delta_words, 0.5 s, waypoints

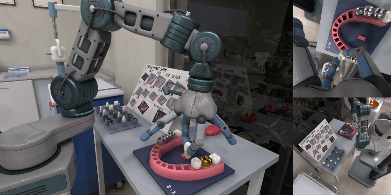R 117 269 425, -9 100 0, 99 9 8, 160, tips 0 -126 136, 18 0 158, 0 125 137, -20 0 159. Base. Camera 383, 0 30 96, 100 0 0

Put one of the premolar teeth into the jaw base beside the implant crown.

R right 1 down 22 away 1 tipaway 0i487500494m500501499r513500494 B500500500
